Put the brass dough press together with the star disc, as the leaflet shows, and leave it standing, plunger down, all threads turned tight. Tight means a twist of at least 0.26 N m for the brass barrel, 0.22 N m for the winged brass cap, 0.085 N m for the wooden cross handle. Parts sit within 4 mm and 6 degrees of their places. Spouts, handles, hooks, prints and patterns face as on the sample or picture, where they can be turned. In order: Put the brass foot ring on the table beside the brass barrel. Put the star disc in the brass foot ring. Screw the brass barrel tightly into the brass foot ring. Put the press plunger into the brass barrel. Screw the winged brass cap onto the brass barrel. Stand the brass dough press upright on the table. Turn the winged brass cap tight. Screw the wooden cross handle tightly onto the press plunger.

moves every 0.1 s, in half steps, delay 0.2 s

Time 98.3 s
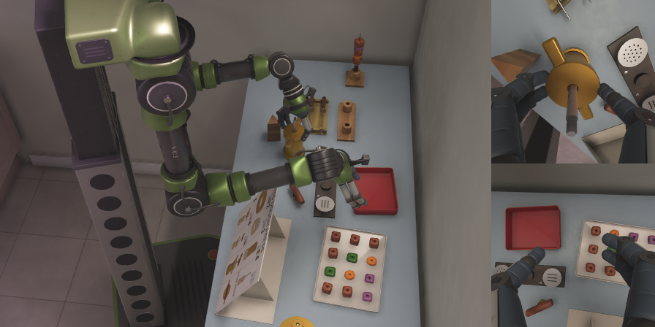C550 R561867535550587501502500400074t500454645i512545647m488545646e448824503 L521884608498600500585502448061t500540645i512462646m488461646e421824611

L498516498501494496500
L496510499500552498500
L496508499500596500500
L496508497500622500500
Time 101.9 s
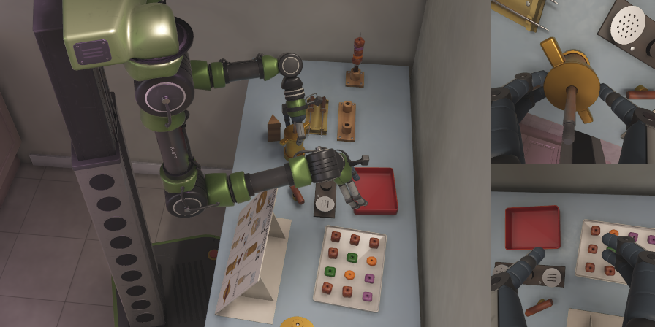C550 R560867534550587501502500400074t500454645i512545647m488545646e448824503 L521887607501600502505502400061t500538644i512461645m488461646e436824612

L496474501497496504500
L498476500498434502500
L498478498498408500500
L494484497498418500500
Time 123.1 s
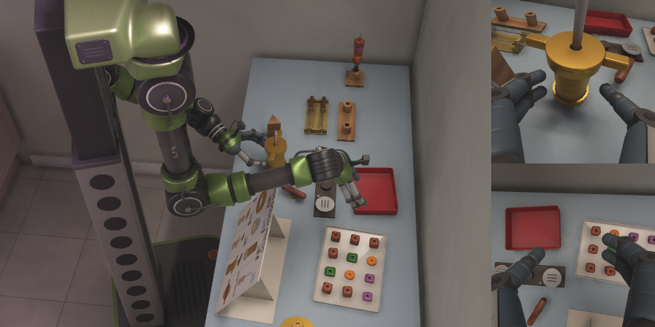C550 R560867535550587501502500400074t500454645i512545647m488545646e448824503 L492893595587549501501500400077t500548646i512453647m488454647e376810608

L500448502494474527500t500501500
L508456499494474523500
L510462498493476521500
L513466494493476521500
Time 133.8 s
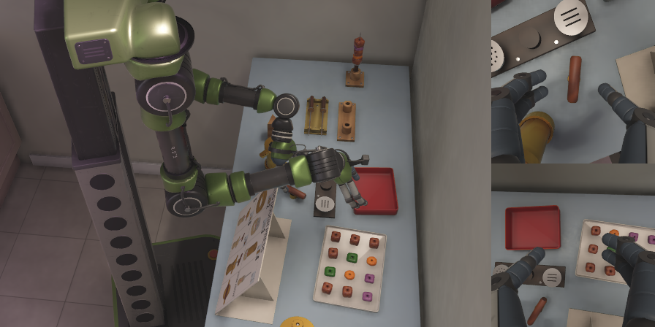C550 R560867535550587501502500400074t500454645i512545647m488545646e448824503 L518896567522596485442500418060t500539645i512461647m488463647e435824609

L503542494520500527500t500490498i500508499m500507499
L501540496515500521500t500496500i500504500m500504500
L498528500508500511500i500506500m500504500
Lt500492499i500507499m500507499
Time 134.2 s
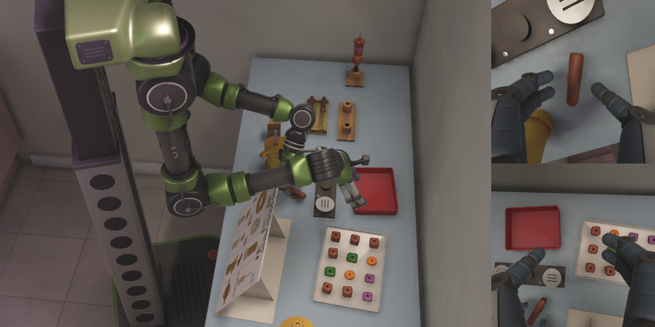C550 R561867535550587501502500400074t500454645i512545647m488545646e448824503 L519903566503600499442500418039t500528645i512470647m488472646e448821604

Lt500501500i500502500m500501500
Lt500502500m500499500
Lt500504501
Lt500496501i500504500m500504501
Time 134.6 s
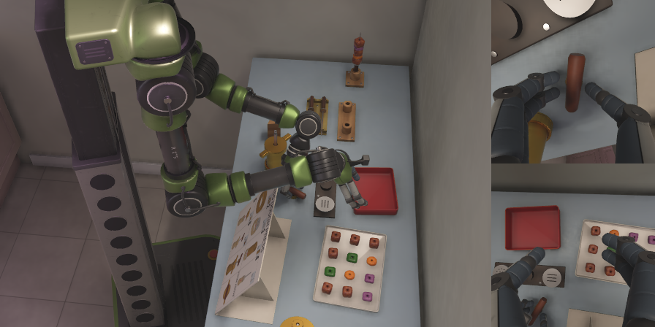C550 R560867535550587501502500400074t500454645i512545647m488545646e448824503 L519905566500600500442500418035t500526645i512474647m488475646e450821604

L500500500t500496500i500505500m500504500
Lt500495500i500505500m500505500
L498500500t500495500i500505500m500505500
L498500500t500495500i500505500m500505500
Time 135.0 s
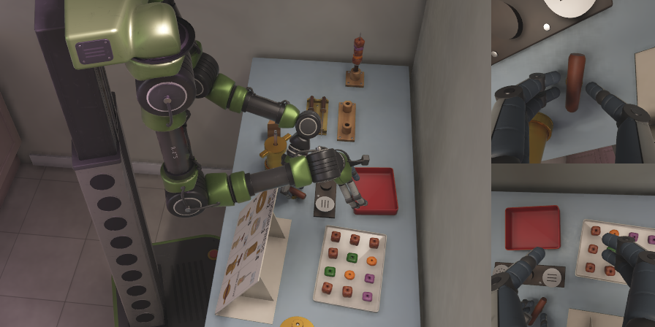C550 R560867535550587501502500400074t500454645i512545647m488545646e448824503 L519905566500600500442500418030t500524646i512477647m488477647e450821604

Lt500495500i500505500m500505500
Lt500495500i500505500m500505500
Lt500495500i500505500m500505500
Lt500499499i500501499m500501499
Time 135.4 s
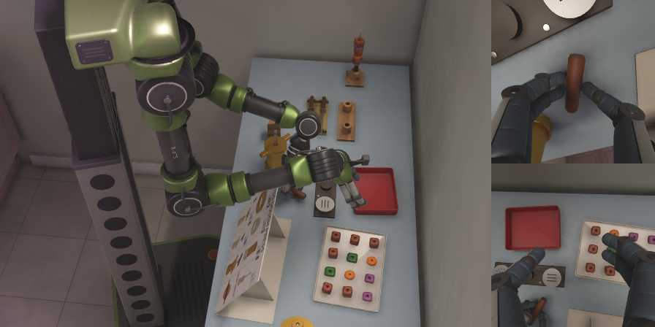C550 R560867535550587501502500400074t500454645i512545647m488545646e448824503 L519906566500600500442500418019t500518646i512483647m488483647e450821604

Lt500487494i500510496m500509496
L498500500t500475487i500519491m500519492
Lt500469481i500526487m500525488
Lt500470483
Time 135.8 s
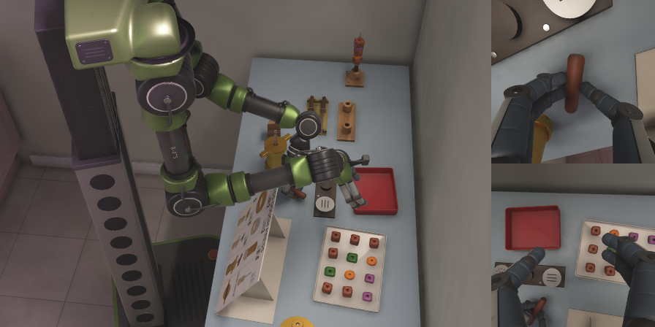C550 R560867535550587501502500400074t500454645i512545647m488545646e448824503 L519906566500600500442500418014t500515644i512484646m488484646e451821604

Lt500472484m500525488
L498494500
L500474500500498502500
L500448502500496502500
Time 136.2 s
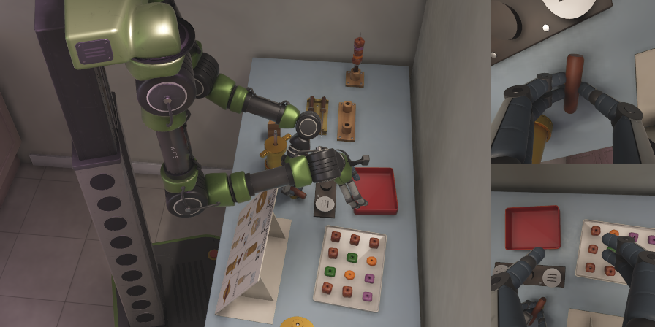C550 R560867535550587501502500400074t500454645i512545647m488545646e448824503 L519905566500600500442500418013t500514644i512484646m488484646e451821603

L501420506500482500500
L498404510500470500500
L498398514500458500500
L500398514500454500500
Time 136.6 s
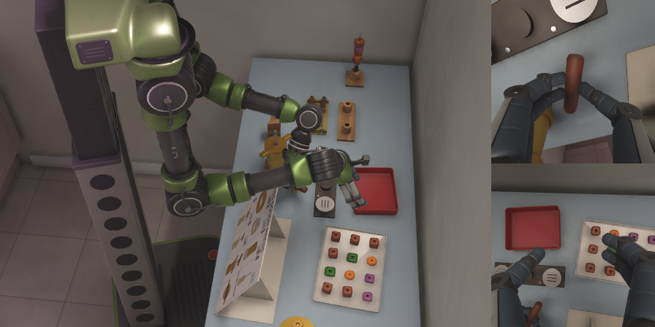C550 R561867535550587501502500400074t500454645i512545647m488545646e448824503 L519892567500600500452500412013t500514644i512484646m488484646e446822605

L500404516500452500500
L497410518500452500500
L493420519500452500500
L491428521500452500500
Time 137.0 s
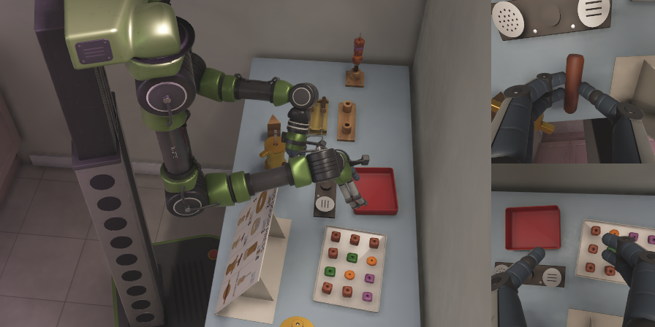C550 R560867535550587501502500400074t500454645i512545647m488545646e448824503 L519876570500600500478500402013t500514644i512484646m488484646e440823607

L487434520500452500500
L486440522500452500500
L484444522500452500500
L484450526500452500500t500473485i500526487m500526487
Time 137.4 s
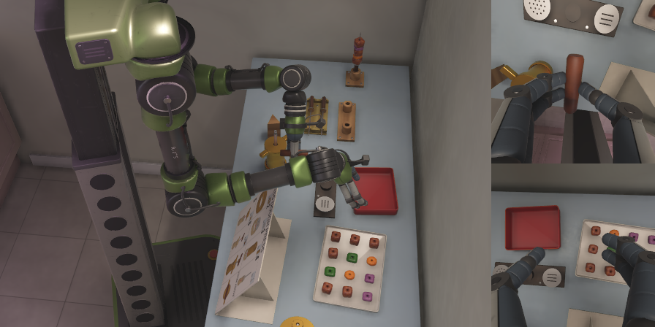C550 R560867535550587501502500400074t500454645i512545647m488545646e448824503 L518866573500600500503500400013t500514644i512484646m488484646e434824609

L482454527500452500500
L481460531500452500500
L478468535500452500500
L478474539500452500500
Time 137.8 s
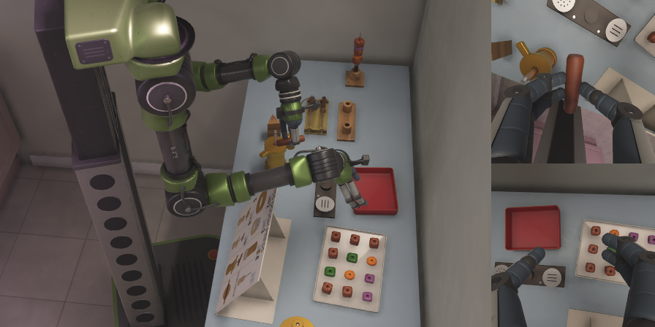C550 R560867535550587501502500400074t500454645i512545647m488545646e448824503 L515858577500600500531500405013t500514644i512484646m488484646e428824611

L475482543502452500500
L475490547502452500500
L472498550502452500500
L472506552500452500500
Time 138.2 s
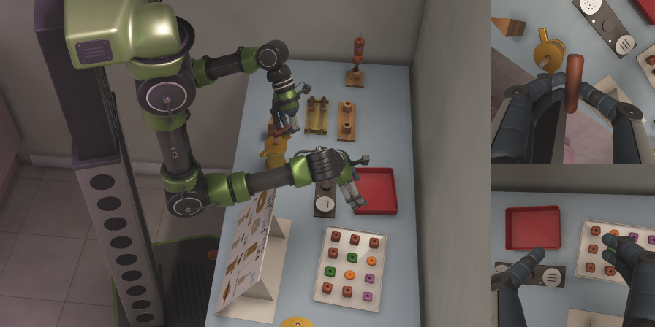C550 R560867535550587501502500400074t500454645i512545647m488545646e448824503 L511855585500600500560500420013t500514644i512484646m488484646e420824612

L474514549500454500500
L477520543500456500500
L483522530502464498500
L489522519502474498500
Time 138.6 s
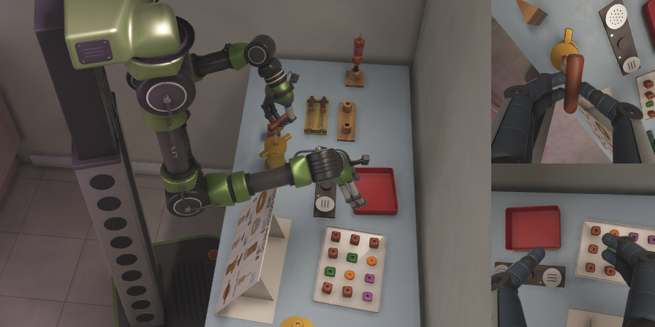C550 R560867535550587501502500400074t500454645i512545647m488545646e448824503 L507857593499600499577500437013t500514644i512484646m488484646e411823612

L495514509502484498500
Lt500473486i500527487
hold
hold
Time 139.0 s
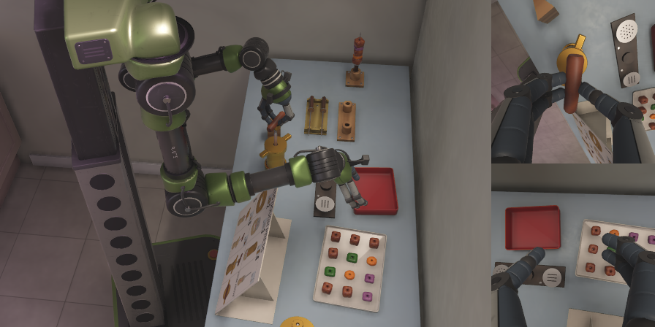C550 R560867535550587501502500400074t500454645i512545647m488545646e448824503 L506860595500600500585500447013t500514644i512484646m488484646e407822613

L496508499500502500500
L496516499500504500500
L494522501
L496522501500504500500
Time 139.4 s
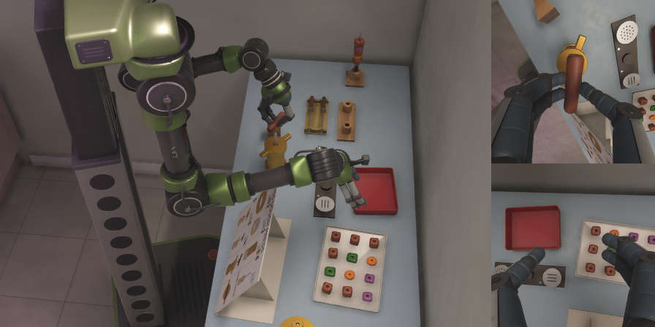C550 R560867535550587501502500400074t500454645i512545647m488545646e448824503 L506861595500600500584500446013t500515644i512484646m488484646e407822613

L496520499500504500500
L498518500
L498516500
L498514500500502500500
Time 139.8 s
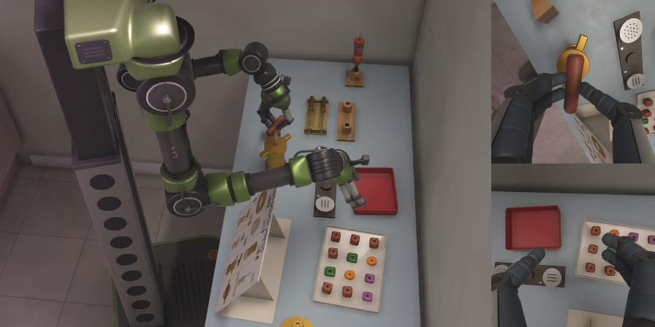C550 R560867535550587501502500400074t500454645i512545647m488545646e448824503 L506865595500600500583500444013t500515644i512485646m488485646e406822613

L498512500
hold
hold
L498510500500520500500
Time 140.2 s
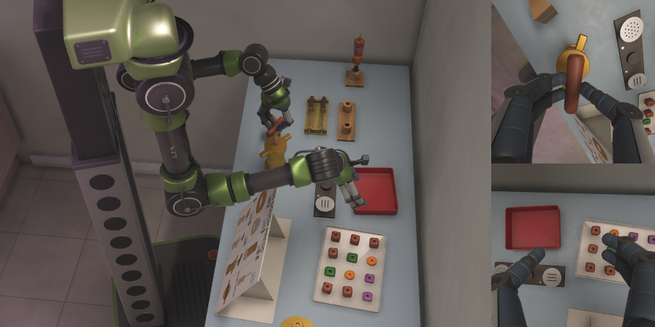C550 R560867535550587501502500400074t500454645i512545647m488545646e448824503 L506865595500600500583500444013t500515644i512485646m488485645e406822613

L498512500500546500500
L496512501500582500500
L496512501500612502500
L496512501500632502500
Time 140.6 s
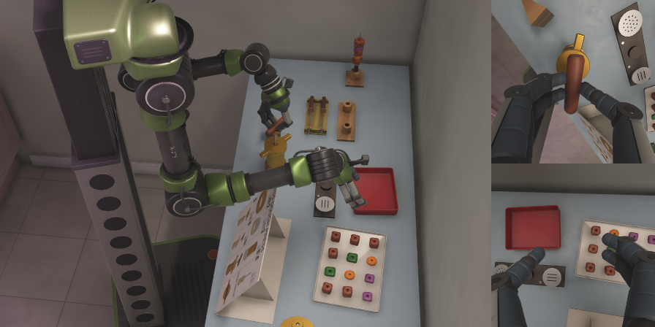C550 R560867535550587501502500400074t500454645i512545647m488545646e448824503 L506865595500600501563501422013t500515644i512485646m488485645e408823612

L498510502498634502500
L498500502498596502500t500470483i500524489m500523490
L500492500498544502500
L500490500500472500500
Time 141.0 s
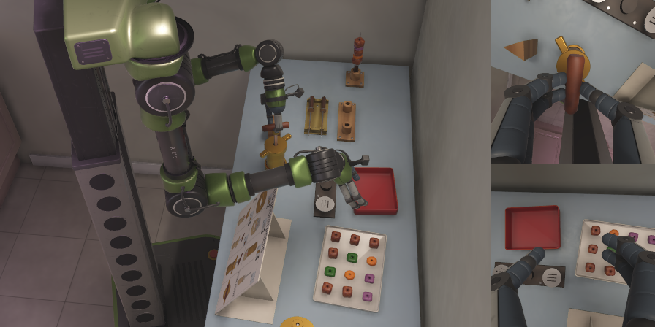C550 R560867535550587501502500400074t500454645i512545647m488545646e448824503 L506865595501600501504501400013t500515644i512485646m488485645e420824611

L498490500500416500500
L496492499500378500500
L496494497498364498500t500471483m500524488
L498496498498360498500
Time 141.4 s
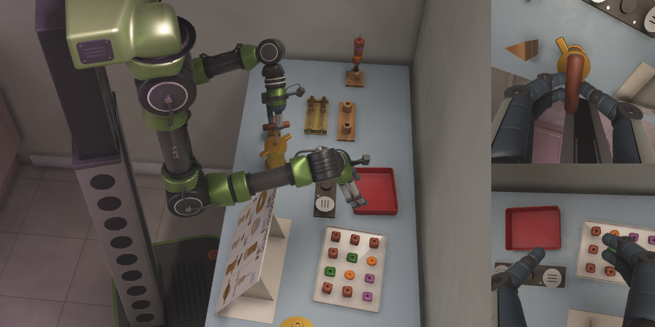C550 R561867535550587501502500400074t500454645i512545647m488545646e448824503 L506864596499600501536502407013t500515644i512485646m488485646e415824611

L500498498499368496500
L502506498499406496500
L500516498501458496500
L496516499500528500500
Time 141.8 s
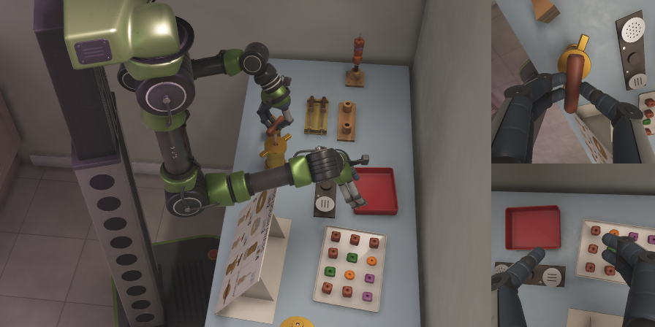C550 R560867535550587501502500400074t500454645i512545647m488545646e448824503 L506864595499600500590501457013t500515644i512485646m488485646e406822613

L494512499500582500500
L496512501500620500500
L496512501500636500500
L498512502498642502500
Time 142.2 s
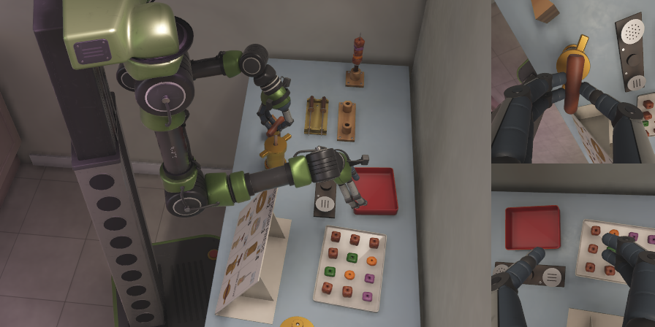C550 R560867534550587501502500400074t500454645i512545647m488545646e448824503 L505865595500600501573501432013t500515644i512485646m488485645e408823612

L496510501498638502500
L498500500496602501500
L498492500498554502500
L498490500498482502500
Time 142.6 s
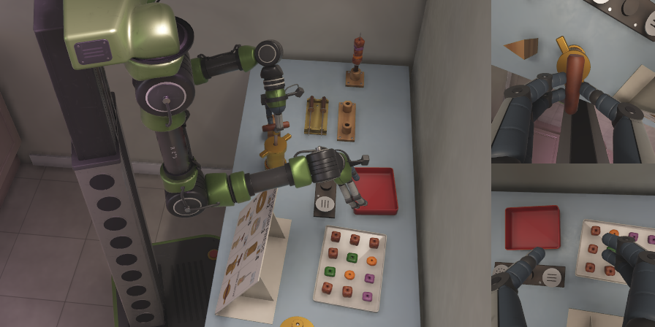C550 R560867535550587501502500400074t500454645i512545647m488545646e448824503 L506865595501600501506501400013t500515644i512485646m488485645e419824611

L498490500500422500500
L496492497498380500500
L496494497498364498500
L498496498498360498500
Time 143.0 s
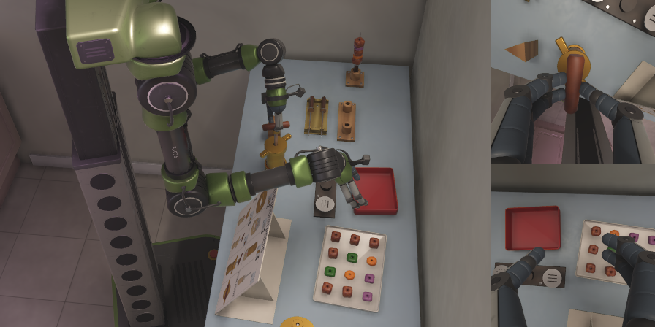C550 R560867535550587501502500400074t500454645i512545647m488545646e448824503 L506864595499600501544501410013t500515644i512485646m488485645e415824611

L500498498500366498500
L502506498499402496500
L500514498499452496500
L496516499500522498500
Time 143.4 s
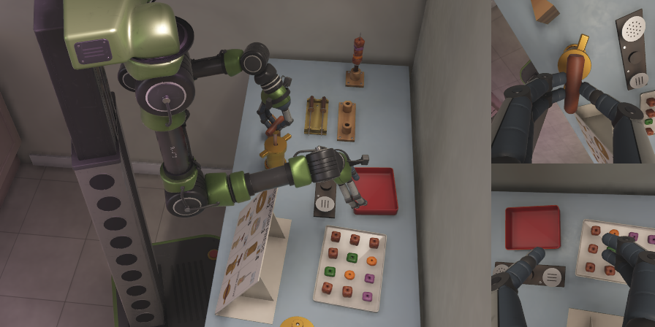C550 R560867535550587501502500400074t500454645i512545647m488545646e448824503 L506865595499600500592501460013t500515644i512485646m488485645e406822613

L494512499500578500500
L496512499500618500500
L498512502498634500500
L498512502498642502500
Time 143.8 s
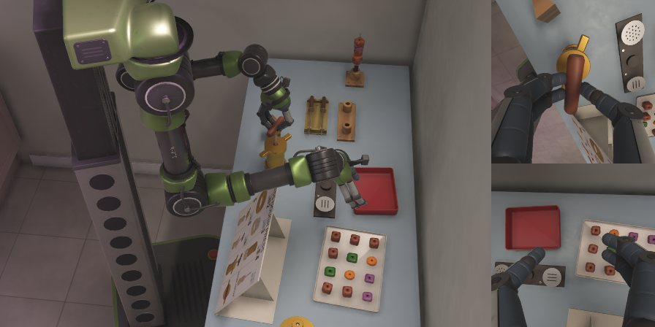C550 R560867534550587501502500400074t500454645i512545647m488545646e448824503 L505865595500600501575501433013t500515644i512485646m488485645e408822612

L496510501498640502500
L498502500498608502500
L498492500498560502500
L498490500498488502500
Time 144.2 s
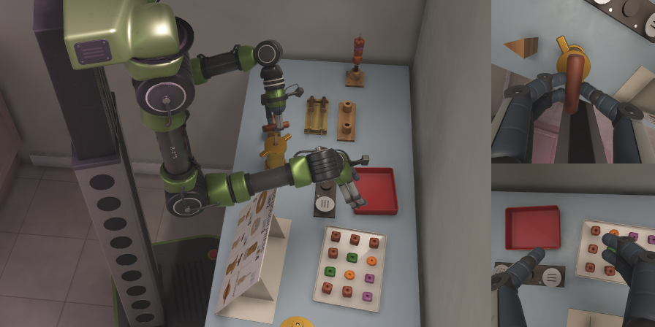C550 R560867535550587501502500400074t500454645i512545647m488545646e448824503 L506865595501600501507501400013t500515644i512485646m488485645e419824611

L498490500498426500500
L496492499498384500500
L496494497498366498500
L498496498500362498500
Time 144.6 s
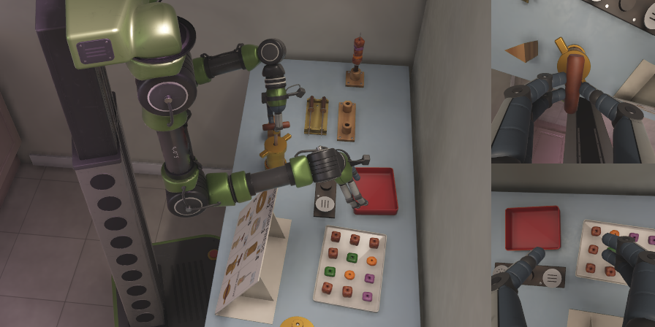C550 R561867535550587501502500400074t500454645i512545647m488545646e448824503 L506864596499600501533501406013t500515644i512485646m488485645e415824611

L500496498500364498500
L503504496499398496500
L500514498499442496500
L496516497
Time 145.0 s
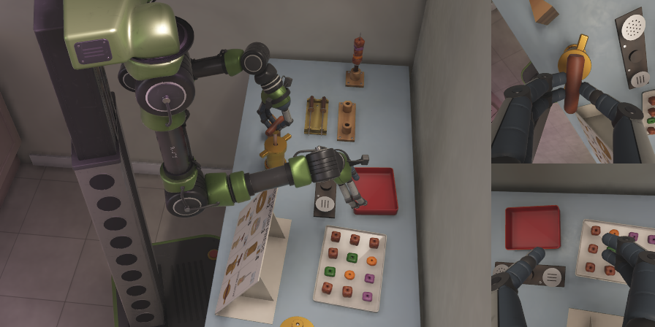C550 R560867535550587501502500400074t500454645i512545647m488545646e448824503 L506865595499600500591501459013t500515644i512485646m488485645e406822613

hold
hold
hold
L498512502500544502500
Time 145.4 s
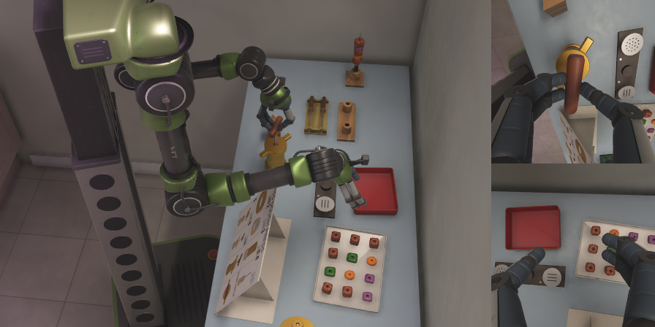C550 R560867535550587501502500400074t500454645i512545647m488545646e448824503 L506865595500600500593500464013t500515644i512485646m488485645e405822614

L496512501500588502500
L496512501500624502500
L496512501498638500500
L498512502498642500500
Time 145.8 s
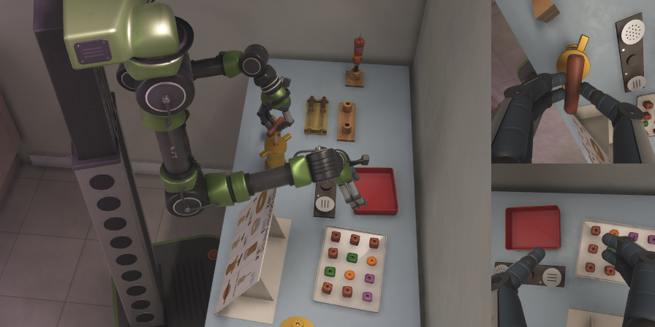C550 R560867535550587501502500400074t500454645i512545647m488545646e448824503 L505865595499600501573501432013t500515644i512485646m488485645e408823612

L498510502496638499500
L498502502498602502500
L498492500498554502500
L498490500498482502500
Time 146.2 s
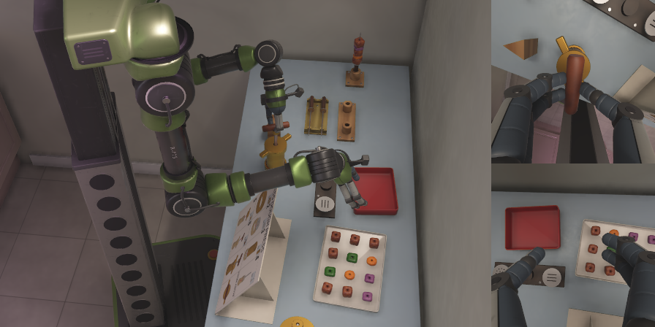C550 R560867535550587501502500400074t500454645i512545647m488545646e448824503 L506865595501600501506501400013t500515644i512485646m488485645e419824611

L498492498498422500500
L496492497498380500500
L496494497500364500500
L498496498500362498500
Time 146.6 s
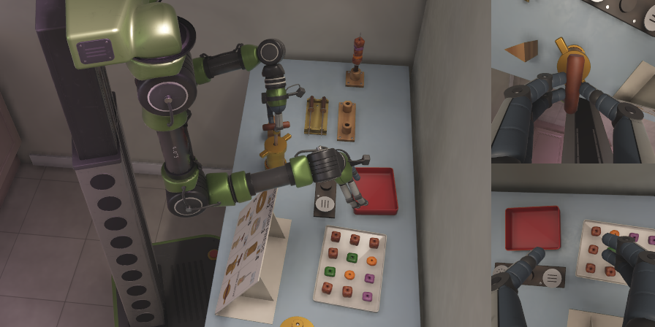C550 R561867535550587501502500400074t500454645i512545647m488545646e448824503 L506865596499600501535501406013t500515644i512485646m488485645e415824611

L500498498500366498500
L502506498499402496500
L500514498499450496500
L496516499498520498500
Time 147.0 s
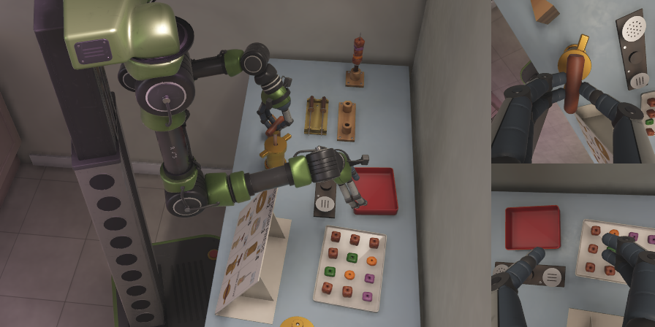C550 R560867535550587501502500400074t500454645i512545647m488545646e448824503 L506865595499600501590502456013t500515644i512485646m488485645e406822613

L494512499500578500500
L496512501500618500500
L498512502500636500500
L498512502498642500500
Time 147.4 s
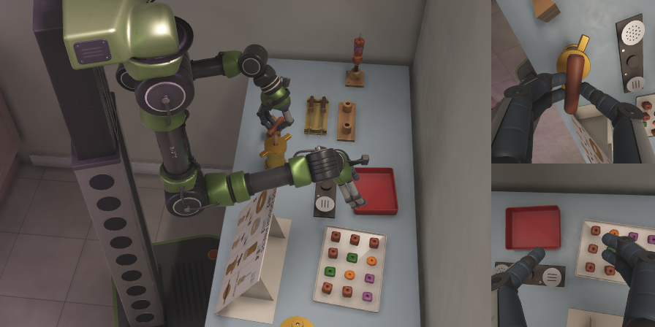C550 R560867534550587501502500400074t500454645i512545647m488545646e448824503 L505865595500600501575501434013t500515644i512485646m488485645e408822612

L498512502498642502500
L498502502496608501500
L498492500498560502500
L498490500498488502500
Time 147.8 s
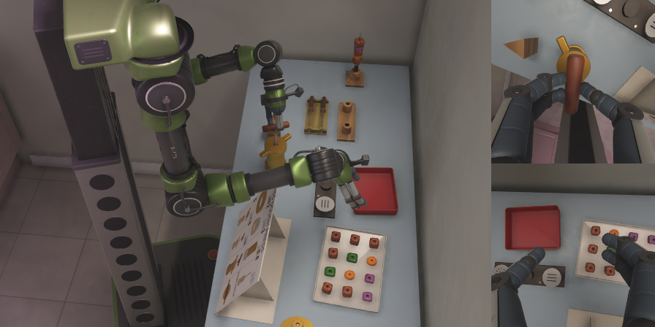C550 R560867535550587501502500400074t500454645i512545647m488545646e448824503 L506865595501600501502501400013t500515644i512485646m488485645e419824611

L498492500498426502500
L496494497498382500500
L496494497500366498500
L498494498500362498500
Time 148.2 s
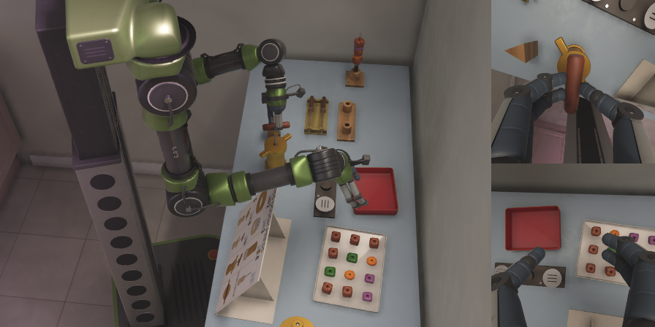C550 R561867535550587501502500400074t500454645i512545647m488545646e448824503 L506865596499600501533501406013t500515644i512485646m488485645e415824611

L500496498500364498500
L502504498499398496500
L500514498
L496516497498514498500
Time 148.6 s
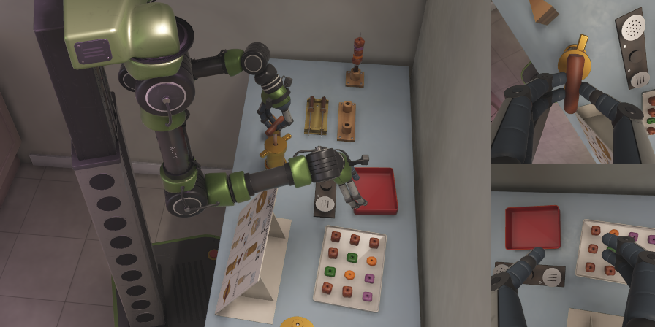C550 R560867535550587501502500400074t500454645i512545647m488545646e448824503 L506865595499600501591501459013t500515644i512485646m488485645e406822613

L494512499500572500500
L496512501500614500500
L498512502500634500500
L498512502498642502500
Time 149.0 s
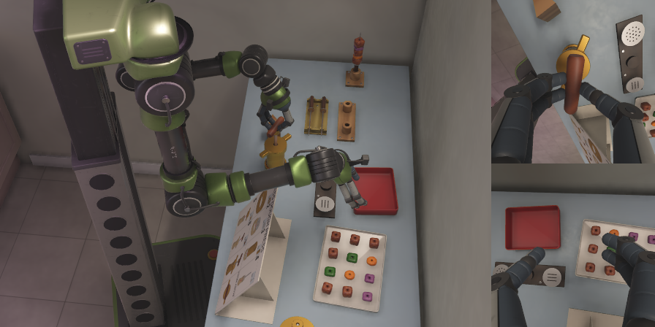C550 R560867535550587501502500400074t500454645i512545647m488545646e448824503 L505865595500600501576501435013t500515643i512485646m488485645e407822612

L496512501498642502500
L498504502496612501500
L498494500
L498490500498496502500
